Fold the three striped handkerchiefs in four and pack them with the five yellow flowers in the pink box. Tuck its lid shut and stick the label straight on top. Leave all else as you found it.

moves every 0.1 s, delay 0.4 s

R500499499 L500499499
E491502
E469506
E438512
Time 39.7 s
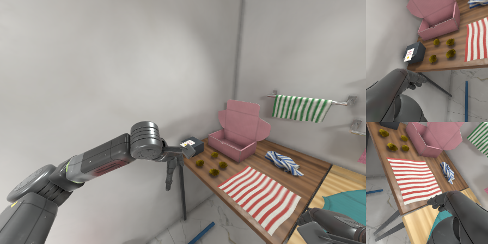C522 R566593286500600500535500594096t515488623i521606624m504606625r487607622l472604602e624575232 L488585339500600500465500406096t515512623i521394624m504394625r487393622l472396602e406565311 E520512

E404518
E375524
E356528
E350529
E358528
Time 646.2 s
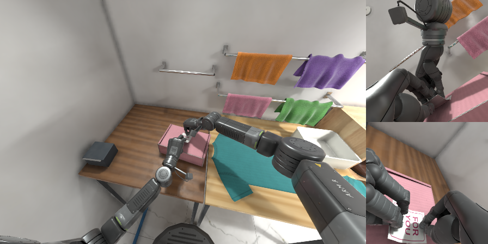C544 R507641375490599510431486571000t509548622i519547624m506545564r490543556l478542551e580580297 L500639359526555580483584448000t515458623i524448625m506447625r490457556l478458551e430633251 E508542

Rt505495502i499503501m500499505r500498504l501498504
Rt505495501m500499507r500498506l501498505
Rt505497500i501500500m500499506r500499506l500499505 Lt501487495i498506498m499508496
Rt505499500i501498500
Rt505500500i501498499m500500501r500500501l500500501 Lt501489496i499505498m500507497
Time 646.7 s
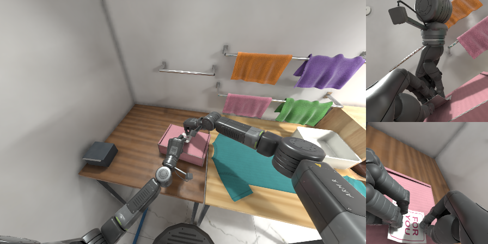C544 R507641375490599510431486571000t509547623i518549625m506544564r490542557l478541552e580580297 L500639359526555580483584448000t515458623i524448625m506447625r490457556l478458551e430633251 E508542

Rt505501500i500497499m500500499r500500498l500500499 Lt501495499i500502499m500503499
R500500499 L500498500t501500500i501500500m500499500
Rt505502500m500500499r500500499 Lt500501500i500499500
Ri499498499 L501497501t500502500i500498500m500498500
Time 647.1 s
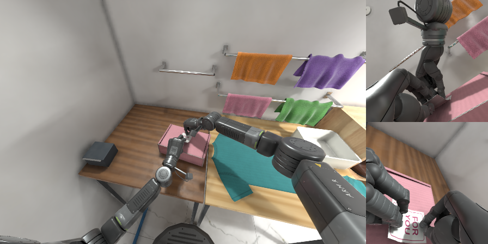C544 R508641375490599510431486571000t509546622i519549625m506543571r490541563l478540557e580580297 L500639359526555580483584448000t515458623i523448625m506447625r490457556l478458551e430633251 E508542

R500501499t506503501i499497499 Lt500503500i500497500m500498500
Rt506502501i499498499 Lt500505500i500495500m500495500r500500501
Rt506499501i500502500l501500500 L500498500t500509500i500493500m500493500r500501502l500500503
Rt506496501i500504501m500500502r500500502l501500501 Lt500509500i500494500r500502506l501502505
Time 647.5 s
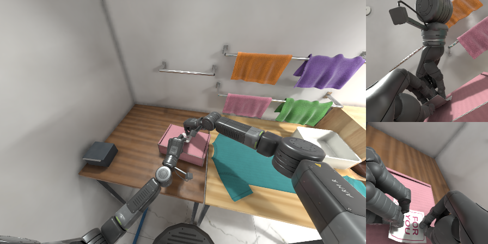C544 R508641375490599510431486571000t509546622i519548625m506543570r490541562l478540556e580580297 L500639359526555580483584448000t515460624i524447625m506446625r490457556l478458551e430633251 E508542

Rt505496501m500500503r500500503l501500502 Lt500508500r500501504l501503506
R501502499t505497501m500500503l500499502 Lt500505500r500503504
Rt505498501i500502501 Lr500502504l500500502
Rt505499501 Ll500500502
